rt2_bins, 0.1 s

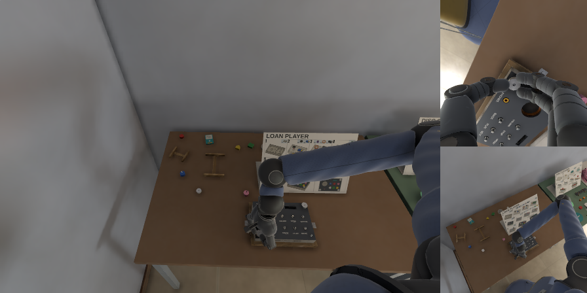R 405 -247 58, 0 0 -100, 97 23 0, 12, tips 0 -19 158, 15 13 160, -15 17 161. Base. Camera 133 -25 923, 66 -15 -74, -23 -97 0

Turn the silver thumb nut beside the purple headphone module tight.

0 128 128 128 128 128 128 233 128 126 129 128 130 129 128 131 129 128 128 128
